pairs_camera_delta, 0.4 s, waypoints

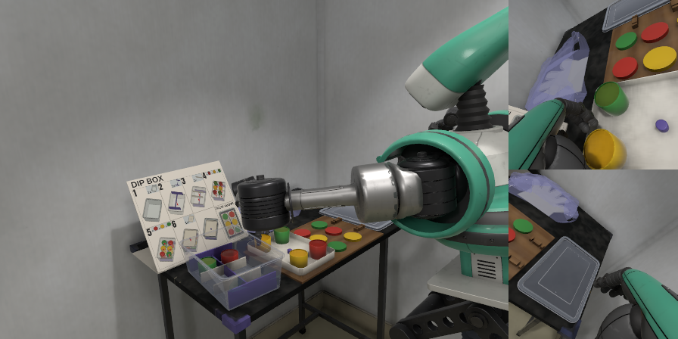R 577 3 1276, 5 97 25, -66 -16 74, 96, tips 15 -12 123, 21 106 124, 4 106 125, -13 107 122, -28 104 102. L 25 216 1157, 5 97 24, -25 24 -94, 64, tips 14 -8 124, 24 -86 125, 7 -87 125, -10 -40 66, -21 -38 59. Base. Camera 1341, -5 -97 -24

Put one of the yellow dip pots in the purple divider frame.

R: position x=+0 y=+0 z=+0 thumb thumb_x=+0 thumb_y=+0 thumb_z=+0 index index_x=+0 index_y=+0 index_z=+0 middle middle_x=+0 middle_y=+0 middle_z=+0 ring ring_x=+0 ring_y=+0 ring_z=+0 little little_x=+0 little_y=+0 little_z=+0 | L: position x=+0 y=+3 z=+1 rotation rx=+0.1 ry=+0.0 rz=+0.0 grip=-5 thumb thumb_x=+1 thumb_y=-4 thumb_z=+0 index index_x=+0 index_y=+3 index_z=+0 middle middle_x=+0 middle_y=+3 middle_z=+0 ring ring_x=+0 ring_y=+0 ring_z=+0 little little_x=+1 little_y=+0 little_z=-1 | base forward=+0 left=+0 turn_left=+0.0
